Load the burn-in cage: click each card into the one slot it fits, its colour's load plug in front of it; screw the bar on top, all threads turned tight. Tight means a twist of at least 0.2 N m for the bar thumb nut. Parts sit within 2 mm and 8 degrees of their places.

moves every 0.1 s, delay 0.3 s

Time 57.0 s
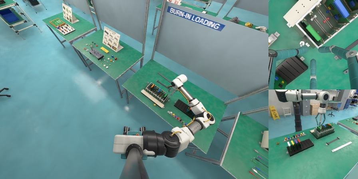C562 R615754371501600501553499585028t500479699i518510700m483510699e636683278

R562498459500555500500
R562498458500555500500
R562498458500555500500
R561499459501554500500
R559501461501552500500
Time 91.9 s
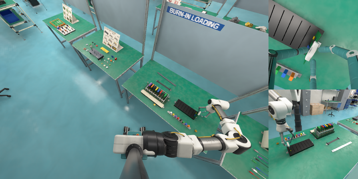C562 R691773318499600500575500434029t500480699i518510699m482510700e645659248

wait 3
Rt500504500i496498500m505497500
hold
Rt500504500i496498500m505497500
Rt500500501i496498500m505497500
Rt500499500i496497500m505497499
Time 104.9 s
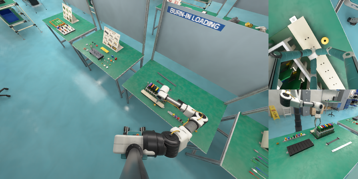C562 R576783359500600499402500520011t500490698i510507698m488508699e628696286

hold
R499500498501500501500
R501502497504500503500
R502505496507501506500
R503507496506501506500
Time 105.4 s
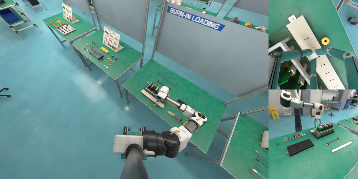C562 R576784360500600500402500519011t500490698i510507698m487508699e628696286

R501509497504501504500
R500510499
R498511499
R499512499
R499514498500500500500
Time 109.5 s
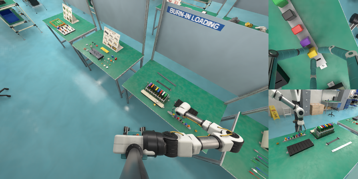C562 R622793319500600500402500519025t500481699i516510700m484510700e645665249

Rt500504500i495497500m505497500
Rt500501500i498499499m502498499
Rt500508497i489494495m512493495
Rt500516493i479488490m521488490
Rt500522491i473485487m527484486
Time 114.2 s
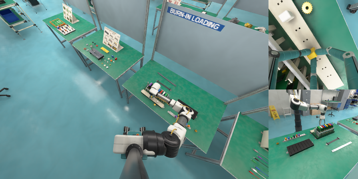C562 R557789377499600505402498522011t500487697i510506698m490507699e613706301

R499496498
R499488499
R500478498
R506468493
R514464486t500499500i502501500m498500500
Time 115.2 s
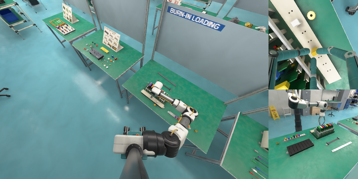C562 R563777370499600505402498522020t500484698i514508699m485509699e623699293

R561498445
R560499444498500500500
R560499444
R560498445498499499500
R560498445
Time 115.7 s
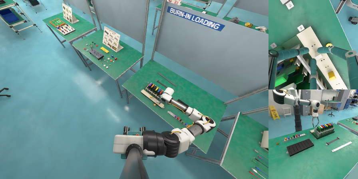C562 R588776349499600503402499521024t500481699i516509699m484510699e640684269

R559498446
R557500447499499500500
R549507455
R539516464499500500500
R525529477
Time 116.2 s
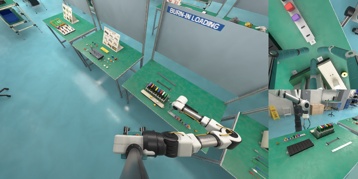C562 R615776326500600501402500520024t500481699i516509699m484510699e646659247

R513538488
R504537495
R500529498
R499516499
R498507499
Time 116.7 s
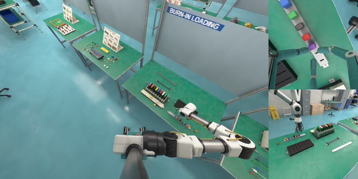C562 R628787314499600500402499520024t500481699i516509699m484510699e646657245

hold
hold
hold
Rt500502500i498499500m501499500
Rt500504500i496498500m503498500
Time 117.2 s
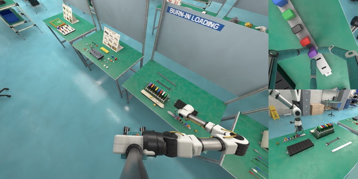C562 R628793314500600500402500520024t500481699i516509699m484510699e646660246

Rt500504500
Rt500504500i496498500m503498500
Rt500505500i496498500m503498500
Rt500499500i501500500m499500500
Rt500508497i489493495m510494496
Rt500518492i478486489m522487490
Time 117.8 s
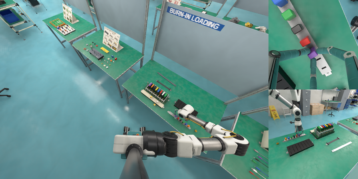C562 R628793314500600500402500520017t500486700i513508700m487508699e646660246

R499497499t500525489i470483485m530483485
R499488499t500523491
R499476500i473483487m528482486
R496461502t500521492m528481486
R491453506e499482489
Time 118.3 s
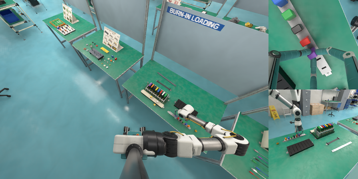C562 R628793314500600500402500520011t500489698i509506698m489508698e646659246

R479458515
R466470527t500515495i482488492m520486491
R452485540i481488492
R442493550t500515495i482489492m519486491
R436497556
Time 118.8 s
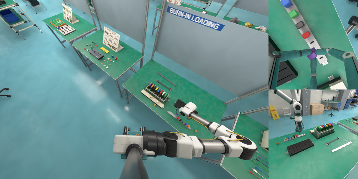C562 R625777318500600501402500520011t500489698i509506698m489507698e646654244

R434498557
R434499557e479557560
R434498557
R434498557
R433498557
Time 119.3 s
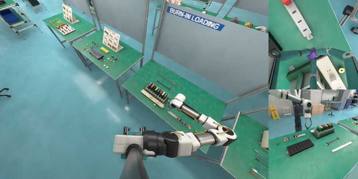C562 R599775339500600500402500520012t500488698i509506698m488507698e641679265

R433499556
R434499556
R434499556
R434498556
R436498555
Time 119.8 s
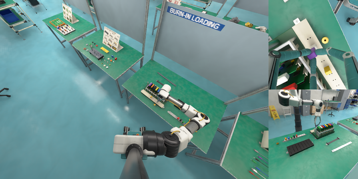C562 R571775364500600500402500520012t500488698i509506698m488507698e623697293

R441499551t500516494i481488492m521485490
R452508540t500519493i478486490m524484488e451502536
R465517529t500521492i476484488m527482486
R481524515t500522491i474483487m529481485
R491523507
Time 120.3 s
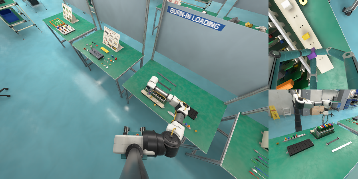C562 R545775387500600499402500520011t500488698i509506698m488507698e598702315

R498517500t500519493i479486490m525484488
Rt500515495i484489493m520486491
hold
R499499499
hold
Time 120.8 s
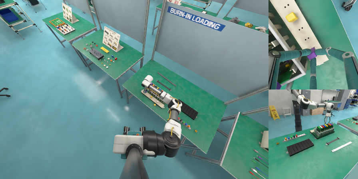C562 R538784392500600500402500520011t500488698i509506698m489507698e591705317

R499499499501500500500
R498501498504502501500
R498504497506503502500
R498507496505503502500
R499508498
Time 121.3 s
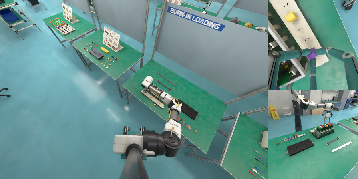C562 R538785393500600502402499520012t500488698i509506698m488507698e592705317

R499510499
R499510499
R499512499t499518494i480487491m523484489
R499513498t499520492i477485489m525482487
R499512499t499522491i475484487m528480485
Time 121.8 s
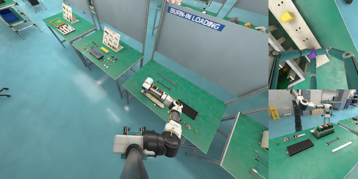C562 R538788393498600506403496523011t500488698i509506698m489507698e594708315

R500511498
R500507499500500500500t499522492i475484488
Rt499522492
hold
R500506499t499517494i481488492m521485490
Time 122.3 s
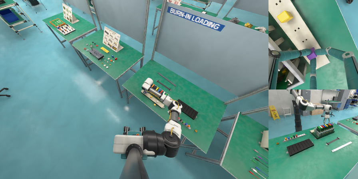C562 R538790394498600507403496523011t500488698i509505698m489506698e593709316

R500503499t500506498i494496498m507495497
R500499499t500499500i501500500m499500500
R500498499t500499500i501500500m499501500
Rt500499500i501501500m499501500
R499498499t500499500m499500500
R499496499
R499487499
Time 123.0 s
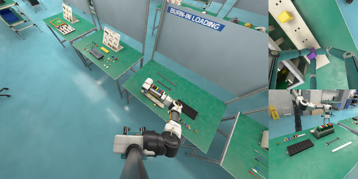C562 R538789393498600506403496523015t500485698i511506698m487508698e594708314

R501477498
R506467492
R515464484i502501500
R530472472499500500500t500498501i504502501m499501501
R543484460i504502501m498501501
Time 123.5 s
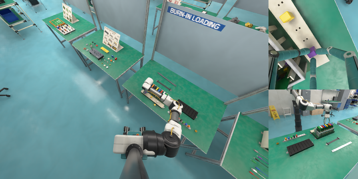C562 R538785392498600507403496523017t500484698i511507698m486508698e596706314

R554494450498499499500t500498501m498501501
R559497445
R562499443498499499500t500499500i501501500m499501500e556479446
R562499443t500499500
R562499444498499500500
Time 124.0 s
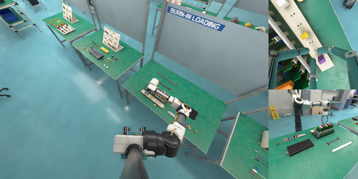C562 R554776378498600506403497522023t500482699i515509699m484509699e616702300

R562498443498499500500
R562498443498499499500
R562499443498499499500
R561499443
R562498444498499500500
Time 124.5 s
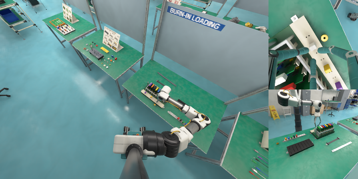C562 R582776354499600504402498521025t500481699i516510699m484509699e636688274

R562498443
R562498444498499499500
R561499443
R560500445498500499500
R553505452
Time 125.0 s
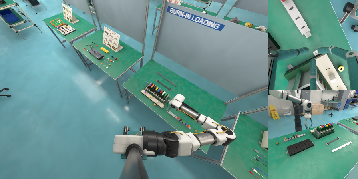C562 R609776331499600502402499520025t500481699i516510699m484509699e646664251

R543514461
R527527475
R514538486
R504538494499499500500
R501530497
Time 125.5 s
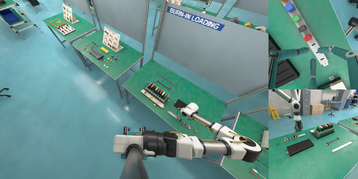C562 R632779311500600500402500520025t500481699i516510699m484509699e645648241

R499517499
hold
hold
R499499499
hold
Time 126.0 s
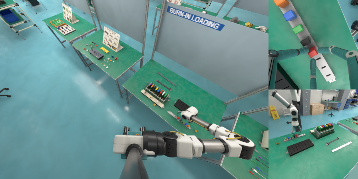C562 R635792308500600499402500519025t500481699i516510699m484509699e646655244

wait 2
Rt500504500i497498500m504498500
hold
Rt500504500i497498500m504498500
Rt500504500i497498500m504498500
Rt500499500i501500500m500499500
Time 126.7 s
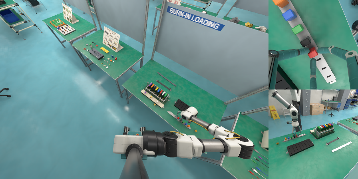C562 R635793308500600499402500519019t500484699i514508699m486508699e646655244

Rt500507497i491495496m509494496
Rt500515494i481489492m519489492
Rt500522491i474485488m526485487
R498493499m526485487
R498483499m526484487
R498469500i475485489m526483487
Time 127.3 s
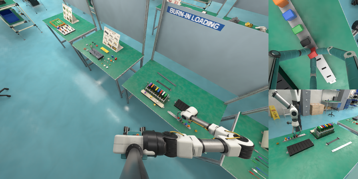C562 R635793308500600499402500519013t500487698i511507698m489507699e646655244

R496456502t500520493i475485488m527482487e498477485
R487455509t500521492i474485488m527482486
R475464520m528482486
R461478532500500500500i474484487m528482485
R449489544
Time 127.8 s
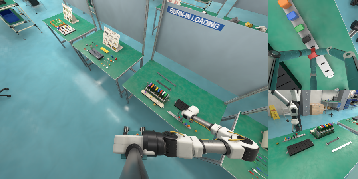C562 R634782309500600500402500519012t500488698i510507698m489507699e645648240

R441495552
R437498555
R435499556
R435499556
R435498556
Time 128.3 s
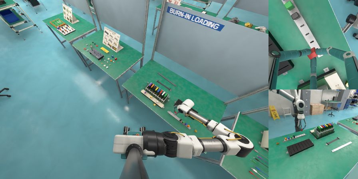C562 R615775325500600500402500519012t500488698i510506698m489507698e645664251

R435498556
R437498554501500500500
R439499551e465536558
R448504544m528481485
R460513534
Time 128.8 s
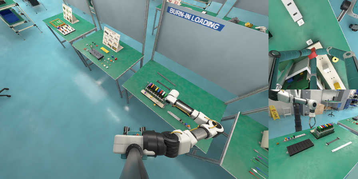C562 R588775349500600499402500519012t500488698i510506698m489507698e635690276

R474521521
R487524509
R495520502
hold
R499504499
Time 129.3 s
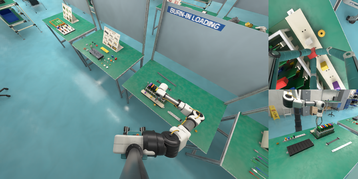C562 R570780365500600500402500519012t500488698i510506698m489507698e623700291

hold
hold
hold
R499502498501501501500i474485487m528480485
R499507497503502502500
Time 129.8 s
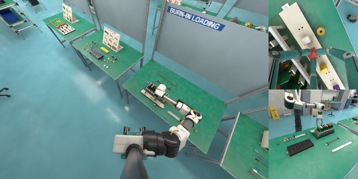C562 R569784365500600500402500519012t500488698i510506698m489507698e623701291

R500511497
R500513498502502501500
R499513499
R499514499
R499513498499500500500
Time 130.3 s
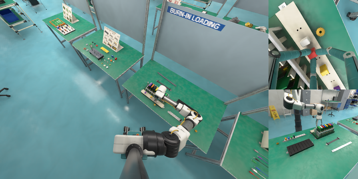C562 R569787365498600503402497521012t500488698i510506698m489506698e623702289

hold
Rt500522491i474484487m528483486
hold
hold
R499502498t500517494i480488491m522487490
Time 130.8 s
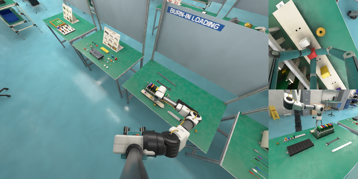C562 R570789366498600503402497521011t500488697i510506697m489507698e623703290

R499498498t500506499i493496498m507495498
Rt500499500i501500500m499500500
R499498498t500499500i501500500m499500500
Rt500499500
R499496499
R499488499
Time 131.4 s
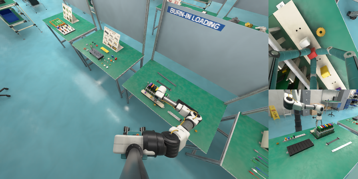C562 R569789365498600503402497521016t500486698i512507698m487508699e623703289

R500478498t500501499
R506468493
R514465486i501501500m499501500
R528472474t500497501i503502501m497502500
R540483463t500496502i504502502m497502501
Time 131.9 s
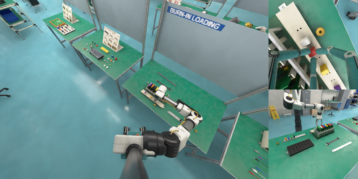C562 R570783364498600502402497521015t500486697i512507698m488507699e625700288

R551492453499499500500
R556497447499499499500t500498501m499500501
R559498445
R560499444
R560498445499499499500i501501500
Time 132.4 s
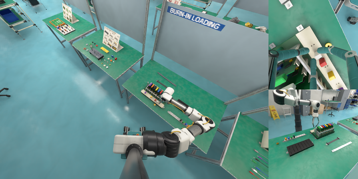C562 R588776349498600502402498521023t500482699i515509700m484509700e638687271

R560498445
R560498445
R560499445499500499500
R560499445
R557500447e495453470
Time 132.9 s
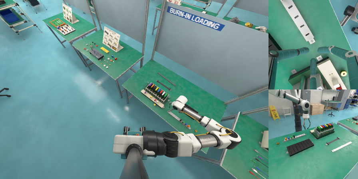C562 R614776326499600502402499520024t500482699i516510700m484509700e646662249

R549506454
R538515464
R524529476499499499500
R513538487
R504537495
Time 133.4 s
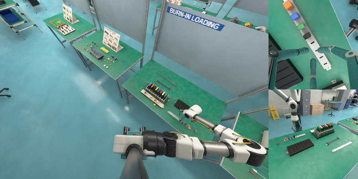C562 R638779306500600501402500520024t500482699i516510700m484509700e644643238

R500529498
R499517499
hold
hold
hold
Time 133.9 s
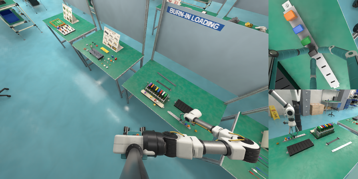C562 R641792303500600500402500519024t500482699i516510700m484509700e645650241

hold
Rt500504500i496497500m505497500
hold
Rt500504500i495497500m505497500
Rt500501500i498499499m502499499
Rt500508497i489494495m511494495
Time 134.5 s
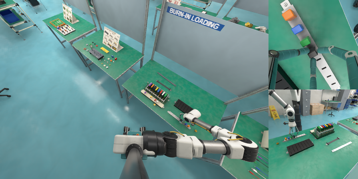C562 R641793303501600500402501519018t500484699i514508700m487507700e645651241

Rt500516494i480488491m521488490
Rt500522491i473485487m528484486
Rm527483487
R498493499i474485487
R498482499i473484487m528482486
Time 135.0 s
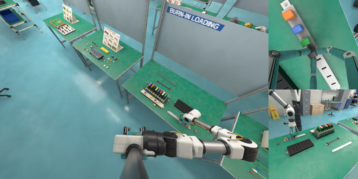C562 R641793303501600500402501519013t500487698i511506698m490507699e645651241

R497468501t500520492m528481485
R495455503t500521492i472484487
R486455510m529481485
R474464522
R458478535
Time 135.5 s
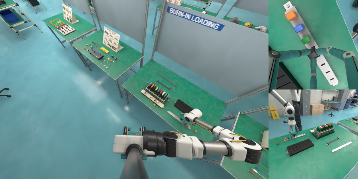C562 R641784303501600500402501519012t500487698i511506698m490507699e644645239

R446490546
R439496553
R435498556
R434498557m528480485
R434498558
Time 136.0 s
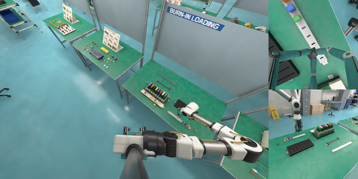C562 R624775318501600500402501519012t500487698i510506698m490507699e646653244

R434499558e483564556
R434499558
R434498557500500500500
R433498556
R434498556
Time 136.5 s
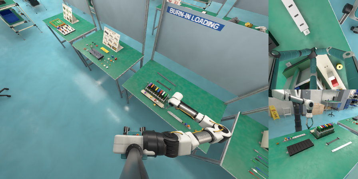C562 R595775343501600500402501519012t500487698i510506698m489506699e640682266

R434499556
R435498555501500500500
R437498553
R446503546
R458512535
